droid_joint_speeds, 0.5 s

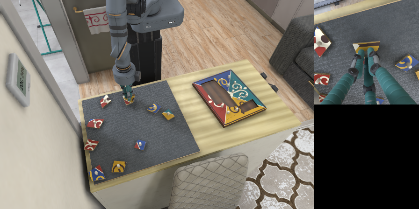R joints 40 -15 41 130 -3 10 -56, 443 -222 59, 1 0 -100, -48 88 -1, 10. Torso joints 887. Base. Camera 1136 -298 921, -56 19 -81, 31 95 0

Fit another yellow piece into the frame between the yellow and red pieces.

[-0.51, 0.01, -0.20, 0.06, -0.02, 0.15, 0.99, 1.00, 0.000, 0.000, 0.000, 0.000]
